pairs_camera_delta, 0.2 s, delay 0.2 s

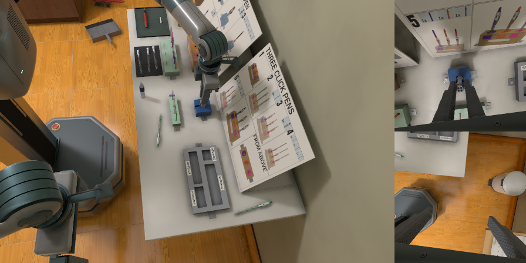R -243 203 592, -8 47 88, 11 88 -46, 128. L 25 -124 1026, -8 47 88, 17 87 -46, 19. Camera 922, 8 -47 -88

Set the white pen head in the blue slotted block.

R: position x=+0 y=+0 z=+0 rotation rx=-0.1 ry=+0.1 rz=+0.0 | L: position x=-2 y=+11 z=+19 grip=-6
